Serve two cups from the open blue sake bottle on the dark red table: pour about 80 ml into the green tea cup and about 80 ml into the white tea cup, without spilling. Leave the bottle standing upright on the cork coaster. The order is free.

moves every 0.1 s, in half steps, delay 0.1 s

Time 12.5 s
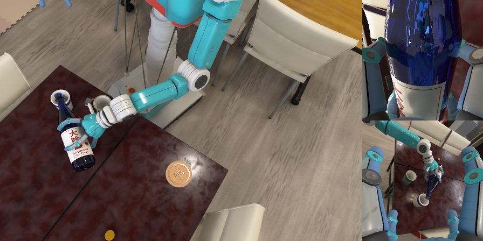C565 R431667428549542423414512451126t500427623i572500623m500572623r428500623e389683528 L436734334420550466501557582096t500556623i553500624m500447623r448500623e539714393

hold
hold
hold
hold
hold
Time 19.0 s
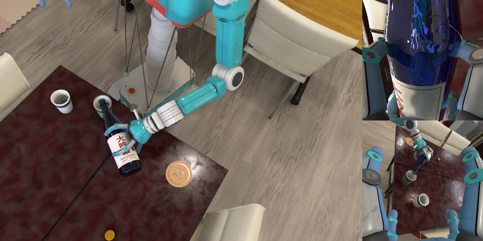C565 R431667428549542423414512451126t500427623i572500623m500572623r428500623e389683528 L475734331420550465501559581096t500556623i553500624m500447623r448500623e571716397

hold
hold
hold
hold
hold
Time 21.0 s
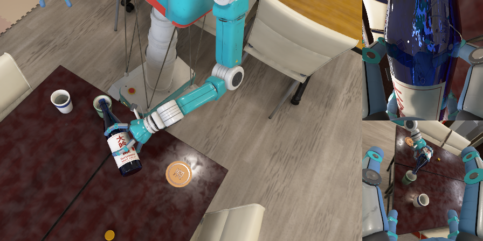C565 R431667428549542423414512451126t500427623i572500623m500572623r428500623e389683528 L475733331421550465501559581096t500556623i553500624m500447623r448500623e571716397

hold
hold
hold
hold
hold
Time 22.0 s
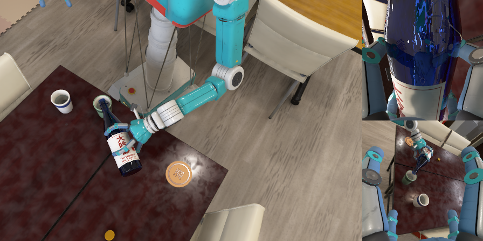C565 R431667428549542423414512451126t500427623i572500623m500572623r428500623e389683528 L475733331421550465501559581096t500556623i553500624m500447623r448500623e571716397

L502506501509500504500
L502516501515500506500
L501522503520500508500
L500518504522500509500
L500508504520500510500
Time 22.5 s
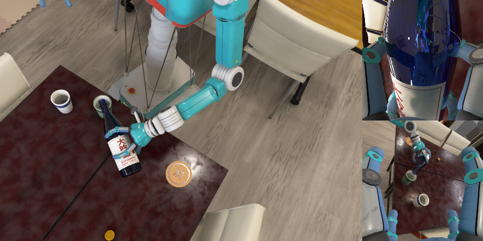C565 R431667428549542423414512451126t500427623i572500623m500572623r428500623e389683528 L474739331418550472498547588096t500556623i553500624m500447623r448500623e571715396

L502494507518500509500
L502482507517500507500
L502474505517500507500
L506468502514500508500
L512466498515498510500
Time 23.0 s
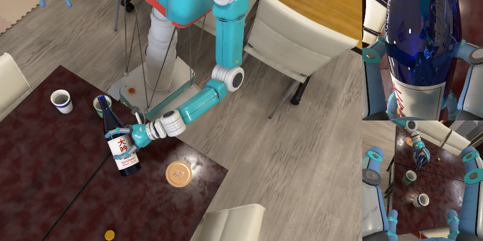C565 R431667428549542423414512451126t500427623i572500623m500572623r428500623e389683528 L474736332413546481494529595096t500556623i553500624m500447623r448500623e571714394

L517464494519498512500e503500499
L522464494523498513500e504500500
L524462492522496515500
L528466489521496517500
L530470490521496517500
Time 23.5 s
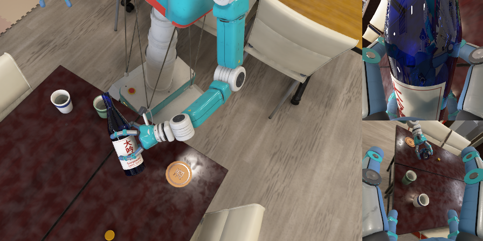C565 R431667428549542423414512451126t500427623i572500623m500572623r428500623e389683528 L479728330408537486489510599096t500556623i553500624m500447623r448500623e573714394

L532472489521494517500
L533474487523494518500
L535476488523494518500
L535478488521492517500
L535482488522492515500
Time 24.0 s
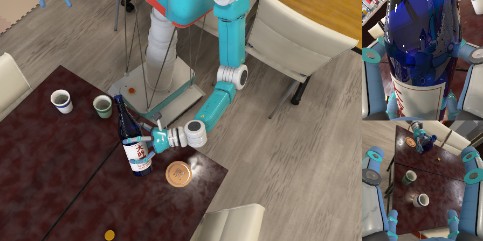C565 R431667428549542423414512451126t500427623i572500623m500572623r428500623e389683528 L488722326404523487484485597096t500556623i553500624m500447623r449500623e575714396

L537484489522492515500
L539486488522492515500
L539486488522490515500
L540486486522488515500
L543490485522488515500
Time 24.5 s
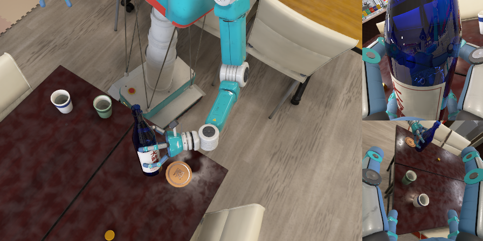C565 R431667428549542423414512451126t500427623i572500623m500572623r428500623e389683528 L498719323402511483480461590096t500556623i553500624m500447623r449500623e578715399

L545494483522488515500
L545494483520488514500
L545496483521488513500
L545498485522488511500
L545498483518488509500
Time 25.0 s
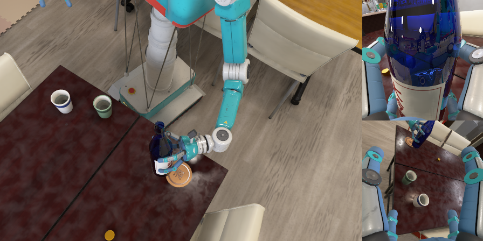C565 R431667428549542423414512451126t500427623i572500623m500572623r428500623e389683528 L511719317404502472477440577096t500556623i553500623m500447623r449500623e580715402

L545500483514486508500
L545502483510486506500
L545502485509488506500
L540500486506490502500
L535502488502490501500
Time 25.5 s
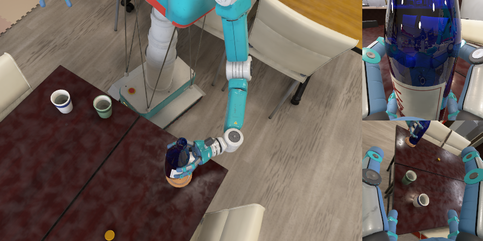C565 R431667428549542423414512451126t500427623i572500623m500572623r428500623e389683528 L523721312408499461473430566096t500556623i553500623m500447623r449500623e583715405

L525502491500492500500
L517504496501494498500
L509500499
L504498501500500500500
hold
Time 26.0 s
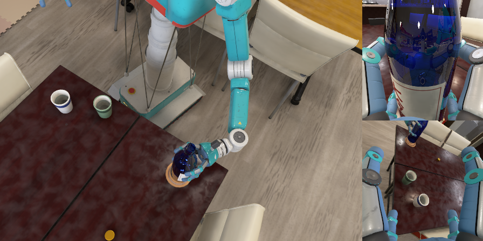C565 R432667428549542423414512451126t500427623i572500623m500572623r428500623e389683528 L528723310410500456469429564096t500556623i553500623m500447623r449500623e584715406

hold
hold
hold
L502500501
L502506501
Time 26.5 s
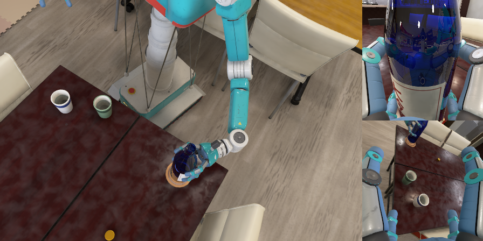C565 R431667428549542423414512451126t500427623i572500623m500572623r428500623e389683528 L528723310410500456470429564096t500556623i553500623m500447623r449500623e584715405

L502508501
L501508503
L501506503
L502502501
L502500501
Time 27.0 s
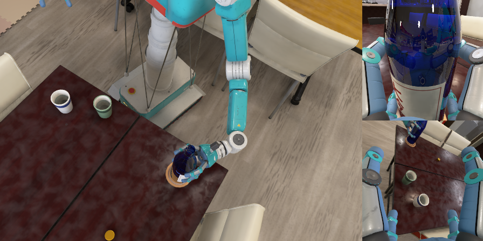C565 R431667428549542423414512451126t500427623i572500623m500572623r428500623e389683528 L529727310410500456469429564096t500556623i553500623m500447623r449500623e583716405

L501500503
L499498502502500501500
hold
hold
hold
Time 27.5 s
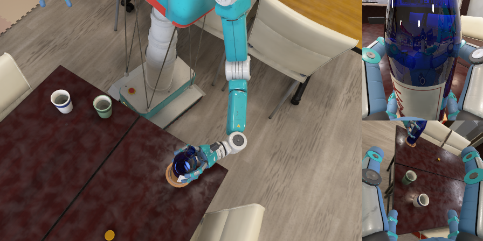C565 R431667428549542423414512451126t500427623i572500623m500572623r428500623e389683528 L528728310410499456470429563096t500556623i553500623m500447623r449500623e582716405

L501498503t500482499i475500497m500525497r524500497
Lt500500501i500500501m500500501r500500501
L502498501500500500500t500501500i501500500m500499500r499500500
Lt500502500i502500500m500498500r498500500
Lt500503500i503500500m500498500r498500500
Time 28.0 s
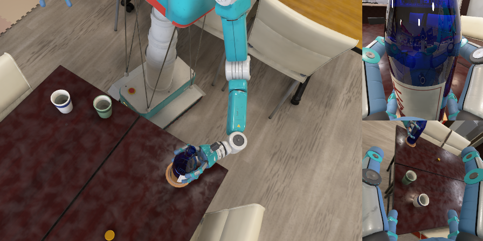C565 R432667428549542423414512451126t500427623i572500623m500572623r428500623e389683528 L529728310410499456470429563101t500559623i555500624m500444623r446500623e582716405

Lt500506500i507500500m500493500r492500500
Lt500515499i518500499m500483499r482500499
Lt500512500m500483499r480500499
Lt500506501i510500500m500490500r488500500
Lt500501501i502500500r497500500
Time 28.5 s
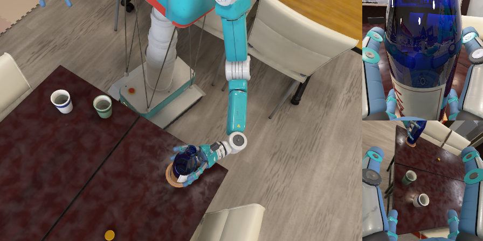C565 R431667428549542423414512451126t500427623i572500623m500572623r428500623e389683528 L529728310410499456470429563126t500573622i573500623m500427623r426500622e582716405

hold
Lr502500501
L510496506
L528496515e509502516
L551492524
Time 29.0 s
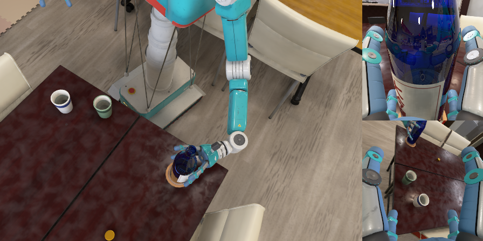C565 R431667428549542423414512451126t500427623i572500623m500572623r428500623e389683528 L530728311410499456470429563126t500573623i572500623m500427623r427500623e583716405

L567488531
L572480535
L570472534
L562466529
L549464524
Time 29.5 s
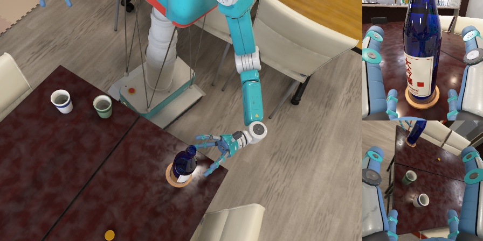C565 R432667428549542423414512451126t500427623i572500623m500572623r428500623e389683528 L548723320410500456470429563126t500573623i573500623m500427623r427500623e592714414

L536468518
L525474512
L514482508
hold
hold
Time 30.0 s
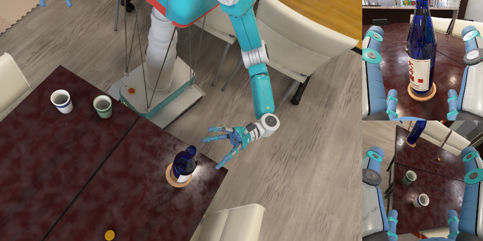C565 R432667428549542423414512451126t500427623i572500623m500572623r428500623e389683528 L555717324410499456470429563126t500573623i573500623m500427623r427500623e599711419

hold
hold
hold
L501500498
hold
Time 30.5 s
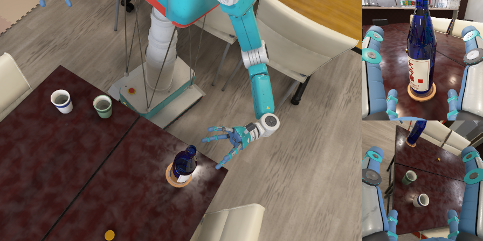C565 R432667428549542423414512451126t500427623i572500623m500572623r428500623e389683528 L555717324410499456470429563126t500573623i573500623m500427623r427500623e599711419

hold
hold
hold
hold
hold
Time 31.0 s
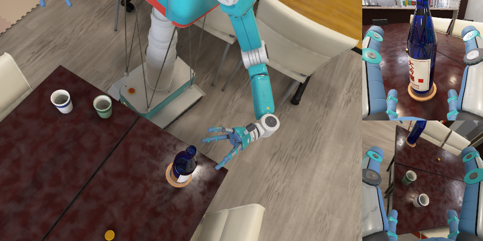C565 R432667428549542423414512451126t500427623i572500623m500572623r428500623e389683528 L555717323410499456470429563126t500573623i573500623m500427623r427500623e599711419

hold
hold
hold
hold
hold
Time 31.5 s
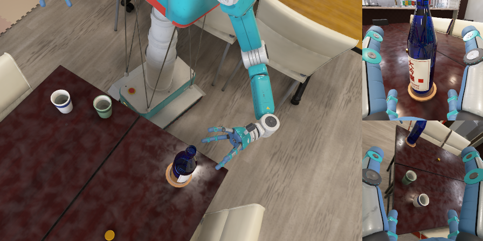C565 R432667428549542423414512451126t500427623i572500623m500572623r428500623e389683528 L555717323410499456470429563126t500573623i573500623m500427623r427500623e599711419

hold
hold
hold
hold
hold
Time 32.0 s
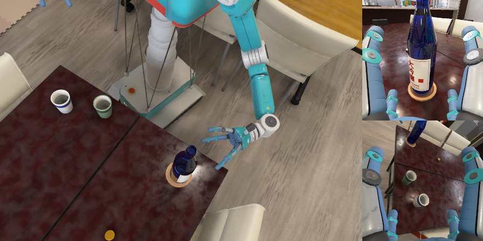C565 R432667428549542423414512451126t500427623i572500623m500572623r428500623e389683528 L555717323410499456470429563126t500573623i573500623m500427623r427500623e599711419

done
